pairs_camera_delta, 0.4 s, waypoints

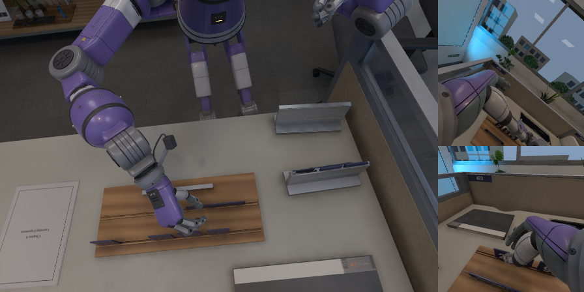R -48 158 588, 59 34 73, 8 88 -47, 17, tips 15 31 124, 24 62 126, 6 63 125, -10 40 66. L 107 -238 373, -72 69 8, -63 -70 35, 96, tips 15 12 123, 21 -106 124, 4 -106 125, -13 -107 122. Base. Camera 729, -7 -47 -88

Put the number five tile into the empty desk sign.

R: position x=-60 y=+38 z=+14 rotation rx=+0.0 ry=-0.2 rz=-0.4 grip=+1 thumb thumb_x=+0 thumb_y=+0 thumb_z=+0 index index_x=+0 index_y=+0 index_z=+0 middle middle_x=+0 middle_y=+0 middle_z=+0 ring ring_x=+0 ring_y=+0 ring_z=+0 | L: position x=+0 y=+0 z=+0 | base forward=+0 left=-1 turn_left=+0.0
